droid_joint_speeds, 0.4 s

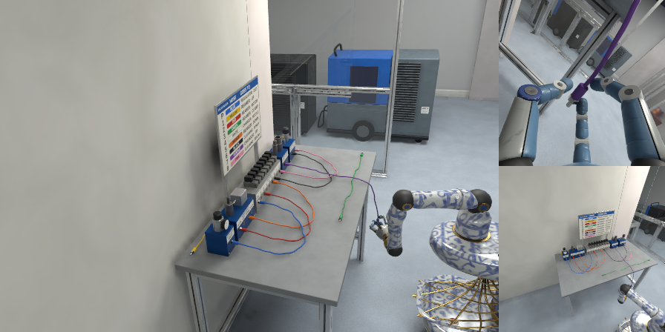R joints -24 78 -10 110 -93 79 -89, 484 -153 602, 40 -92 -2, -91 -39 13, 29, tips 0 -23 147, 19 11 147, -19 11 147. Torso joints 333. Base. Camera 384 1801 1928, 36 -82 -45, -93 -37 -7

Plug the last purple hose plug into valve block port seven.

[0.00, 0.00, 0.00, 0.00, 0.00, 0.00, 0.00, 0.98, 0.000, 0.018, 0.000, -0.020, -0.012, -0.002, 0.016, -0.009, -0.002, 0.000, 0.000, 0.000, 0.000]
